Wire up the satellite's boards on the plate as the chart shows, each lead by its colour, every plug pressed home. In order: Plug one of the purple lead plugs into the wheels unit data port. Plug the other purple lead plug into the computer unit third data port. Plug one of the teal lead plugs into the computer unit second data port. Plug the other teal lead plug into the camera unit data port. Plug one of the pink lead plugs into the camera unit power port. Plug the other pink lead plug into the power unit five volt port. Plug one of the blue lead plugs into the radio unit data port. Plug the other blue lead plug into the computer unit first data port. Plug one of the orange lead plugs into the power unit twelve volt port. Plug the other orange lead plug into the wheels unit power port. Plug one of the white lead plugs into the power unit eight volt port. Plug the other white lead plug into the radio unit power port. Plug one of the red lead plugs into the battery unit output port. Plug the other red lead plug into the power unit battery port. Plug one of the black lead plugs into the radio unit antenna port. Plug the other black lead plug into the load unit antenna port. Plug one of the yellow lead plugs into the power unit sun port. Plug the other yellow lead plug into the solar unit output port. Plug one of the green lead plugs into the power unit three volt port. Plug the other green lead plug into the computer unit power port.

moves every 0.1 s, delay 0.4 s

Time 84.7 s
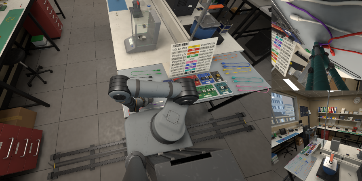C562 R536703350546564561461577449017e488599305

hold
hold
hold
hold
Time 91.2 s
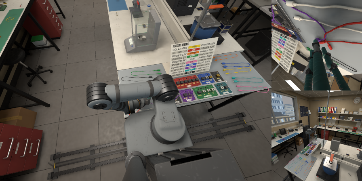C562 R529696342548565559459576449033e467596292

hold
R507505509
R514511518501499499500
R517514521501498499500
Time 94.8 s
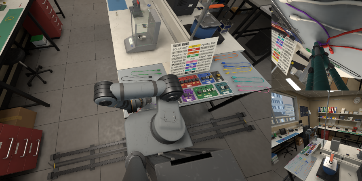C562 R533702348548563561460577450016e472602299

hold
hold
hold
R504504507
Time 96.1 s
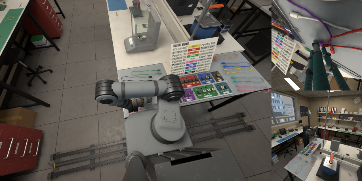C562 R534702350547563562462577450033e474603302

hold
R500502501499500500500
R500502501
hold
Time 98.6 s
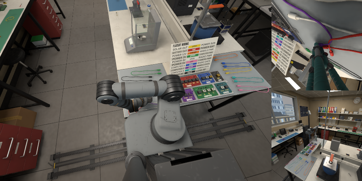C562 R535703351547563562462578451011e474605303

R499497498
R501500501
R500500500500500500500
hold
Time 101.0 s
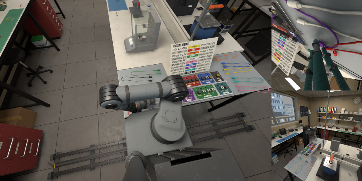C562 R539702347546563562462578450033e478604297

R499501498499510500500
R498502499499512501500
R499503499499512501500
R500503498499514501500
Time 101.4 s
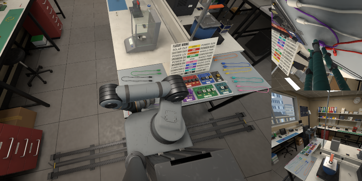C562 R539702347547563562462578450033e478604297

R500503497499516501500
R499504498500513501500
R499504499500507501500
R500503499
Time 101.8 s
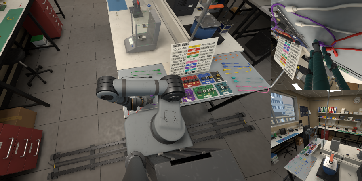C562 R539703347556564553453577456033e474602307

hold
hold
hold
hold
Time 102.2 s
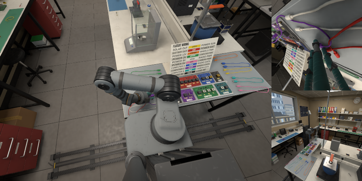C562 R539704346563566541445575464033e471601318

R500502500500500500483
R500503500
hold
R500501500
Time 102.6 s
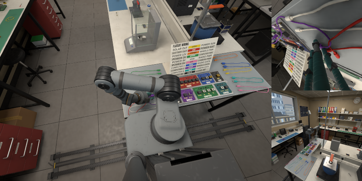C562 R538705346563566541445575465033e471601318

hold
hold
hold
R500500500500500500504
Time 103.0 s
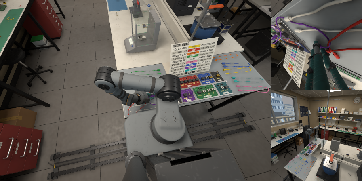C562 R539705346563566541445575465023e471602318

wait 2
R500491501500501500500
R501480501500503500500
R503470503500509499500
R504463506501515498500
R506461509501521498500
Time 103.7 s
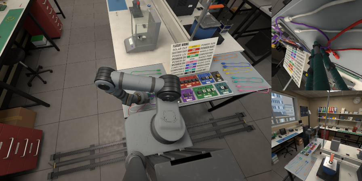C562 R538705346563566541445575465022e471602318

R508463511501525497500e528459552
R510467511501527497500
R511470511501527497500
R511474511501527497500
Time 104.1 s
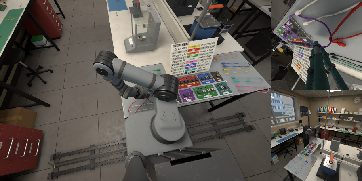C562 R540691348569566530440576474022e473589328

R512476510501527497500
R513479510500527498500
R514481510500527499500
R515483510500527499500
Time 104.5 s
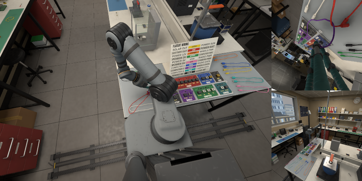C562 R544677353577564499436577500022e488573349

R516484509500527499500
R517486509500528499500
R517488509500528499500
R518490509500528500500
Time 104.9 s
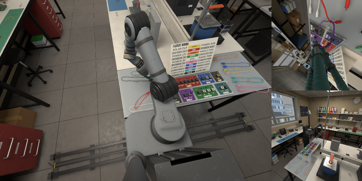C562 R549668357571563468443578525022e506568360

R519492509501528500500
R519493508501527500500
R519494508501527500500
R520496508501527500500
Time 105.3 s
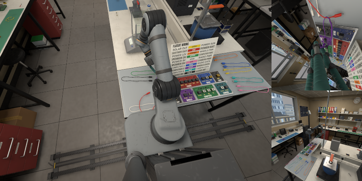C562 R556662361552563442458578546022e524569368

R521497508501528500500
R521498508501528500500
R521498507502527500500
R522499506503527500500
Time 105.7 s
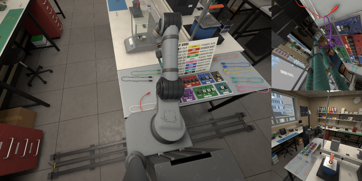C562 R563659364528564428477577559022e543574373

R522499506503528499500
R523499506503527499500
R525500507503527499500
R526500506504527498500
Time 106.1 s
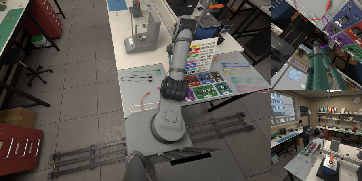C562 R573657368493566425506575565022e563581374

R527499505504527497500
R528499505505527495500
R530499505505527494500
R533499504506526493500
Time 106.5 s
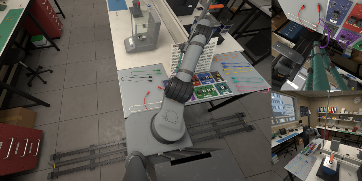C562 R583657372465569437534572560022e583585370

R537500503506525491500
R539500502506524489500
R544500501505522485500e506490479
R549501498505519482500e499491480
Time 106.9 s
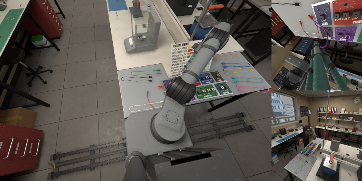C562 R596657374449576460561565546022e598585361

R553502496505516479500
R556502492504510475500
R558503489503504473500
R556503488503501471500
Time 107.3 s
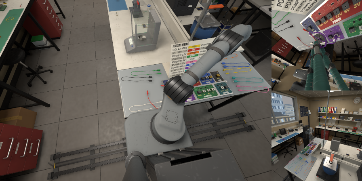C562 R614657375454587484584549525022e604581351

R554503487503499471500e475497490
R551502485503497471500e472500488
R547503483503496471500e472501486
R541509482503495473500e471507483
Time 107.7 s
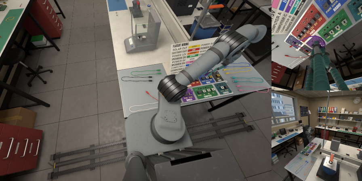C562 R639658371486599495598515514022e601577344

R534519482503494475500
R522538487502495482500
R511554493500497490500
R505556498500498495500
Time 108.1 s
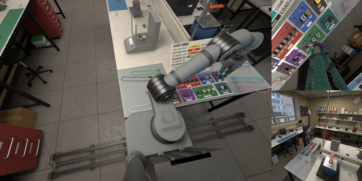C562 R661659364527596501595473517022e591576338

R502549500
R499537500
R497526501
R498514501
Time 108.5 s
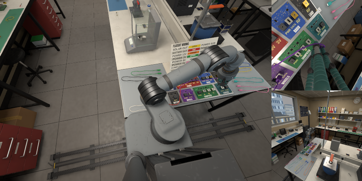C562 R670677359547588505586453520022e586586333

R499505501
hold
hold
hold
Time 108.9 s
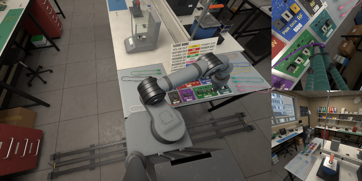C562 R670691359548588506585452521022e588597334

R499501503501499499490
R498502505502499498500
R498503503502500498500
R499503501
R500504500
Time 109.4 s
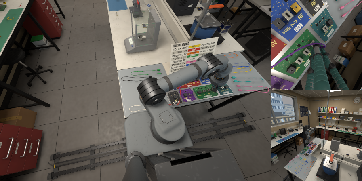C562 R670691359548588506585452521022e588597334

R501505500e499506499
R500505500
R499504500
R499505500
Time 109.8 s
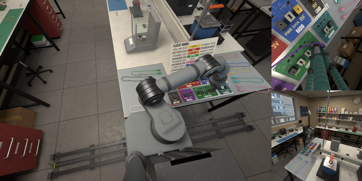C562 R669692360550586508584450520021e587599333

R499507500
R498508499
R498510499
R498511499
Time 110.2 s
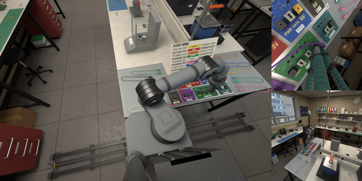C562 R669694360550586509584449520021e586600333

R498513499
R498515499
R497516499
R498514499
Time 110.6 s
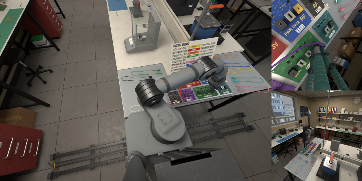C562 R670694360551585509583448520021e586601333

hold
hold
hold
R499505500
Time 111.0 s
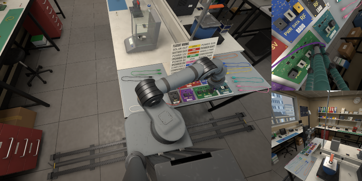C562 R669695360552585509583448520021e586602333

R500500500
R500499500
hold
hold
hold
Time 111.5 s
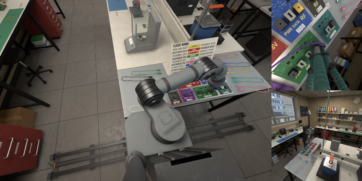C562 R670695360551586509583448520021e586602333

hold
hold
hold
hold
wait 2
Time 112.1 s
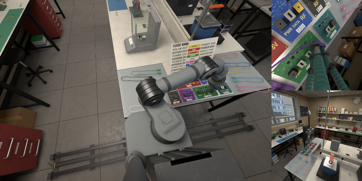C562 R669695360550586508584450520021e587601333

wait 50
R500500500500500500512
hold
R499496500
R497492500
R492486499
R487482497
R482479497
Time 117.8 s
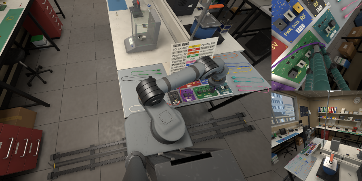C562 R669695360550586508584449520032e587601333

R481476497
R486469498
R492460498499500502500
R489453498498501505500e490466498
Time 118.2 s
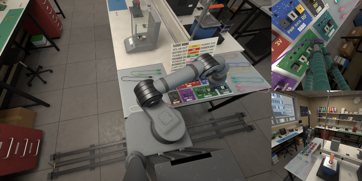C562 R665689359550586509584449520033e583596332

R480452497498501510500e492465498
R463467495497502518500
R450486492496503524500
R442498492495503527500
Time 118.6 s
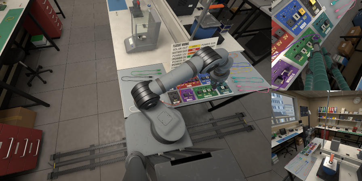C562 R659674358549587508584451521033e577585330

R437500492495503528500
R434500490496504528500
R435500490496504527500
R442500491497503524500e507501501
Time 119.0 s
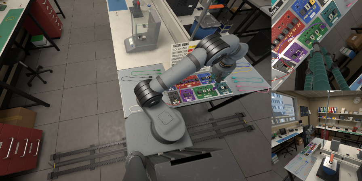C562 R642662355524597503595476519033e574572329

R451500493498502521500
R463500494498502516500
R474500496498501512500
R486500498499501507500
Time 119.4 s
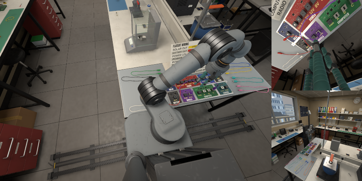C562 R614662351486599496598514515033e576567331

hold
hold
hold
B500499500
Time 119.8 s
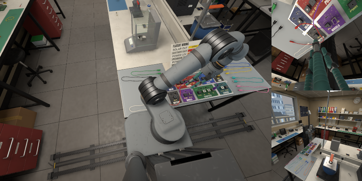C562 R600662349467594495593534512033e577567331

B500495500
B500490500
B501484500
B501478500
B500473500
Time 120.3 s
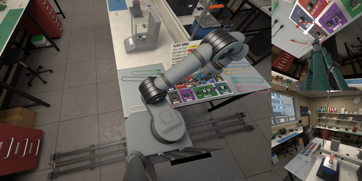C562 R600662349466594495593535512033e578567331

B501468499
B501464499
B501459500
B502454500
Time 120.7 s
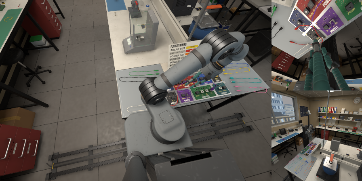C562 R600662349466594495593535512033e578567330

B501450500
B501446499
B502443499
B502439500
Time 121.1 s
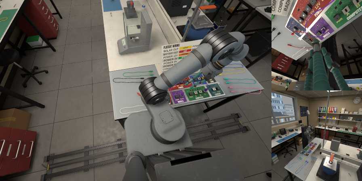C562 R600662349466594495593535512033e578567331

B502436500
B502433499
B502432499
B502430499
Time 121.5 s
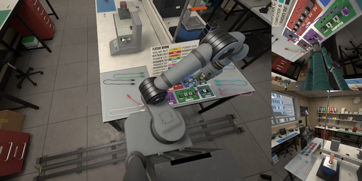C562 R600662349466594495593535512033e578567331

B502429500
B502427500
B503426499
B503425499
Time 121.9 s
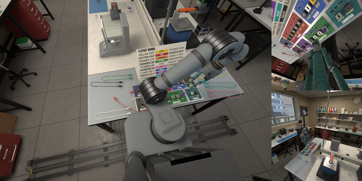C562 R600662349466594495593535512033e581567331

B502426499
B502427500
B503427500
B503428499
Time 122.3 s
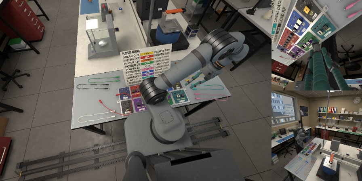C562 R600662349466594495593535512033e578567331

B502431499
B502433499
B502435500
B502437500
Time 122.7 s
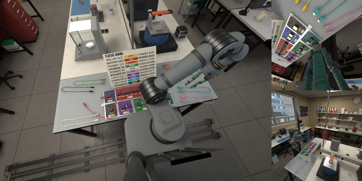C562 R600662349466594495593535512033e578567331

B503441499
B502445499
B501448500
B502452500
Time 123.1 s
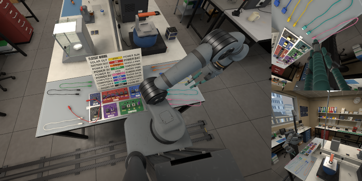C562 R600662349465594495593535512033e581567331

B502457499
B502462499
B501466500
B501471500
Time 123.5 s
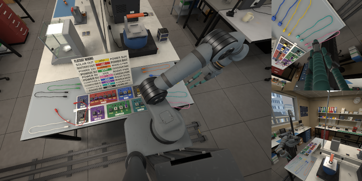C562 R600662349465594495593535512033e578568331

B501476500
B500482500
B501487500
B501492500
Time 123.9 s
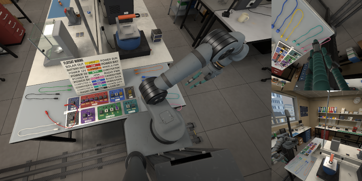C562 R600662349465594495593535512033e578568330

hold
hold
hold
hold
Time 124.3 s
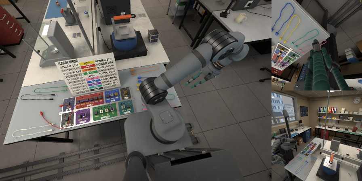C562 R599662349465594495593535512033e577568331

hold
hold
hold
hold
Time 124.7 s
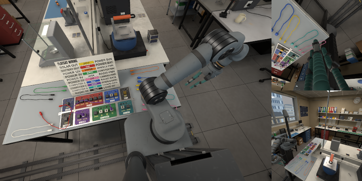C562 R600662349465594495593535512033e578567331

R490500499500500504500
R480500497499500508500
R468500495499500512500
R458500493498501515500
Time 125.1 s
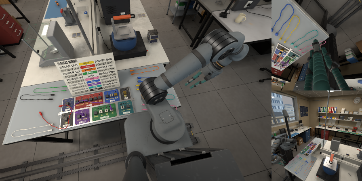C562 R600662349465594495593535512033e578567331

R447500492498503519500
R440501492498503522500
R438505491498503523500
R439511491498503522500e505523500
